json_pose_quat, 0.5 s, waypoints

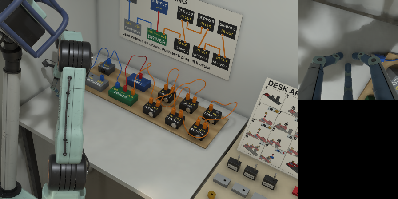R 331 345 33, -12 3 -99, 96 -25 -12, 26, tips 0 -23 146, 17 10 147, -18 10 147. Base. Camera -636 -673 1152, 66 40 -64, 56 -83 5
{"arm": {"position": [0.331, 0.345, 0.033], "rotation": [0.048, -0.790, -0.610, 0.038], "gripper": 0.026, "thumb": [0.000, -0.023, 0.146], "index": [0.017, 0.010, 0.147], "middle": [-0.018, 0.010, 0.147]}, "base": [0.000, 0.000, 0.000]}

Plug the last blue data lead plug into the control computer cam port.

{"arm": {"position": [0.392, 0.363, 0.049], "rotation": [0.042, -0.670, -0.740, 0.047], "gripper": 0.030, "thumb": [0.000, -0.023, 0.147], "index": [0.020, 0.011, 0.146], "middle": [-0.020, 0.012, 0.147]}}
